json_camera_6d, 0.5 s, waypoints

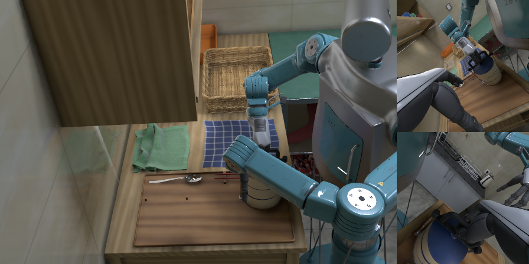R 200 82 1523, 6 78 62, -3 63 -78, 0, tips 14 43 123, 22 49 125, 4 50 124. L 112 136 1326, 7 78 63, 16 61 -78, 96, tips 15 12 123, 21 -104 125, 4 -106 125. Base. Camera 1221, -7 -77 -63
{"right": {"position": [0.200, 0.082, 1.523], "rotation": [0.998, -0.027, -0.063, -0.032, 0.626, -0.779], "gripper": 0.000, "thumb": [0.014, 0.043, 0.123], "index": [0.022, 0.049, 0.125], "middle": [0.004, 0.050, 0.124]}, "left": {"position": [0.112, 0.136, 1.326], "rotation": [0.985, -0.155, 0.075, 0.155, 0.612, -0.776], "gripper": 0.096, "thumb": [0.015, 0.012, 0.123], "index": [0.021, -0.104, 0.125], "middle": [0.004, -0.106, 0.125]}, "base": [0.000, 0.000, 0.000]}

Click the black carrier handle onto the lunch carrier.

{"right": {"position": [0.201, 0.081, 1.524], "rotation": [0.997, -0.032, -0.064, -0.029, 0.634, -0.772], "gripper": 0.000, "thumb": [0.017, 0.055, 0.118], "index": [0.020, 0.041, 0.122], "middle": [0.004, 0.048, 0.122]}, "left": {"position": [0.112, 0.136, 1.326], "rotation": [0.985, -0.156, 0.074, 0.155, 0.612, -0.776], "gripper": 0.096, "thumb": [0.015, 0.012, 0.123], "index": [0.021, -0.105, 0.124], "middle": [0.004, -0.106, 0.125]}, "base": [0.000, 0.000, 0.000]}
